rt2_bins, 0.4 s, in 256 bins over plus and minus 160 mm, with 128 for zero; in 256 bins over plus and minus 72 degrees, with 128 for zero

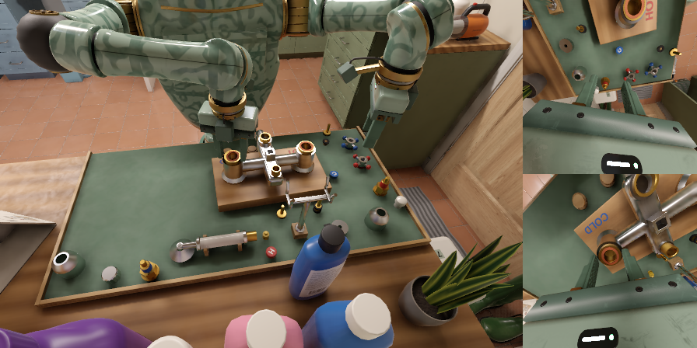R 462 2 1008, 0 0 -100, 34 94 0, 43. L 519 286 1082, 0 0 -100, -91 41 0, 44. Base. Camera 892 -19 1440, -63 13 -76, 17 98 3

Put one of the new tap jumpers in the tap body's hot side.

0 128 128 130 128 128 128 155 126 128 127 128 128 128 154 128 128 128
